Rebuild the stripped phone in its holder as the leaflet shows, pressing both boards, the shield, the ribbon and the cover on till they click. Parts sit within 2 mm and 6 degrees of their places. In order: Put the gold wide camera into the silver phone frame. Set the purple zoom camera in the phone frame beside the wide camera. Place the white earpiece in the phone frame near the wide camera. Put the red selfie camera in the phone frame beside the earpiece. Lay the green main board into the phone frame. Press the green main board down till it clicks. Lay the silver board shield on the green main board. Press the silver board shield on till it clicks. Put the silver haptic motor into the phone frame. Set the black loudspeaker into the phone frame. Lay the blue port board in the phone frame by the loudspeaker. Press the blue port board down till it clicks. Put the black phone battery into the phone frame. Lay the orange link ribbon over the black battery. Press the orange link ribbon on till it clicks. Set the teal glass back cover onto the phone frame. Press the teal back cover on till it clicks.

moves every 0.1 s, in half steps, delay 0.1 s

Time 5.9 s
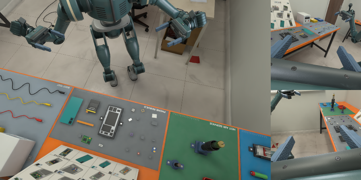C563 R389638388593518469472483406110e347687450 L524633390410512458458504591110e568672473

hold
B501501500
B503504499
B507508498
B511513497
B514517496
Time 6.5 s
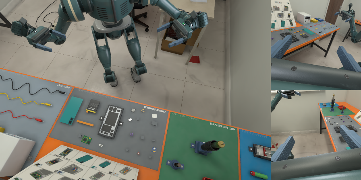C563 R393638386593518469471483406110e350687449 L527633388410512458459504591110e572672470

B517521495
B520524495
B523527494
B525529493
B527531492
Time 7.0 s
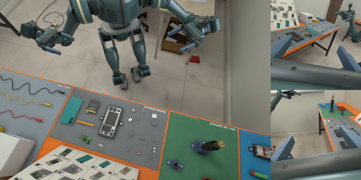C563 R405638381593518467470483406110e362687445 L540633380409512460460504592110e584672463

B528534492
B530536492
B531537492
B531537491
B531537491
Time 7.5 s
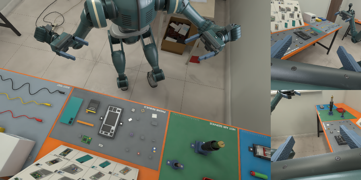C563 R426638372592518464467483407110e384687438 L560633367408512463463504593110e606672449

B531536491
B531536492
B530535492
B528533492
B526531493
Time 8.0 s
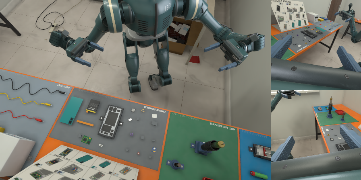C563 R446638362590518461464483408110e407687429 L580633353407512466466504594110e630672433

B524528494
B522526494
B519522494
B516519495
B512515497
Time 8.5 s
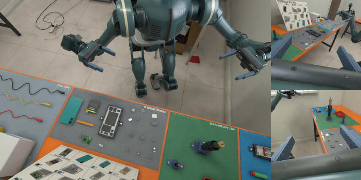C563 R461638355589518459462483409110e424687423 L595633342406512468469504595110e647672420

B509511498
B506507498
hold
hold
hold
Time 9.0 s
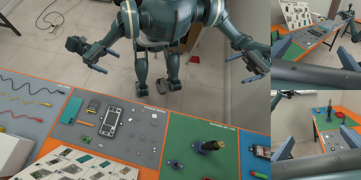C563 R465638353589518458461483410110e430687420 L599633339406512469469504595110e653672416

hold
hold
hold
R504500497
R509500492504498499500
R514500485506498501500e495498481
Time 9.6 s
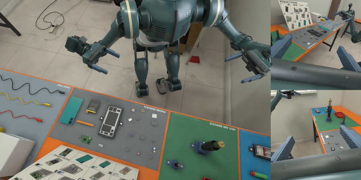C563 R466638352589518459461484409110e429686420 L599633339406512469469504595110e652672416

R519502481508498501500e495498472
R524502476510496500500e493494469
R530500473512496502500e488490464
R537502469515496504500e487488458
R543504466517498505500e486486454
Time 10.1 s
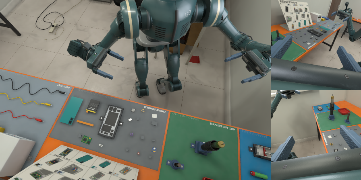C563 R472638346590523464465492407110e428685413 L599633339406512469469504595110e652672416

R545504466519498507500e485480450
R549506465520500511500e485476446
R551508463520502513500e485472446
R551510465520504513500e483466446
R549514465521508515500e481462450
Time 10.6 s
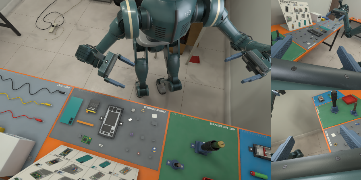C563 R486640336588537470465506406110e424679398 L599633339406512469469504595110e652672416

R545518466521512519500e481458450
R539520467519514519500e482454454
R533524468517518519500e483452460
R525528467516522520500e482448467
R517530467514524520500e481446471
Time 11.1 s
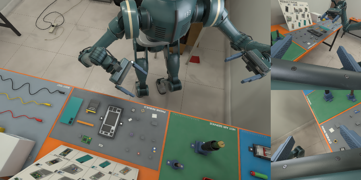C563 R497646328575558468452516414110e419667385 L599633339406512469469504595110e652672416

R507532468512526520500e483444474
R497532468509530519500e483446483
R486530468507530517500e484446489
R479530469505530515500e485448494
R473528470504532513500e482452501
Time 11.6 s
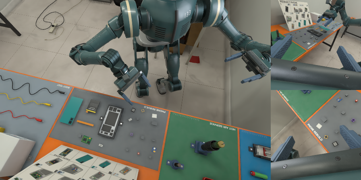C563 R497655319553573457428512431110e414652379 L599633339406512469469504595110e652672416

R467526475502532512500e485454505
R461522476500530510500e485458509
R460520478500528510500e487464508
R460518480499526508500e491468508
R463516484499522506500e490474512
